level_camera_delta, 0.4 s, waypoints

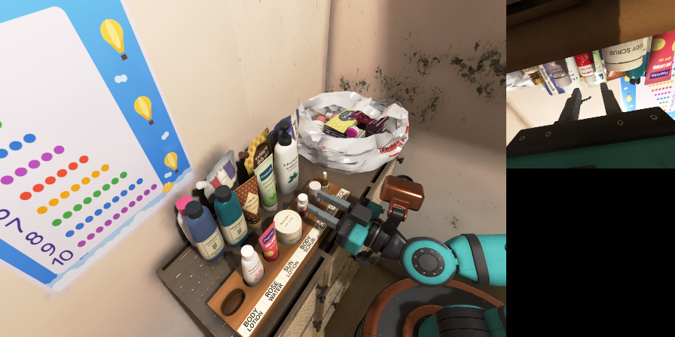R 81 497 369, -77 -5 63, -63 -1 -77, 36. Camera 601, -9 71 70, 99 13 0

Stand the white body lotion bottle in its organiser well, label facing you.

R520458532480493509500
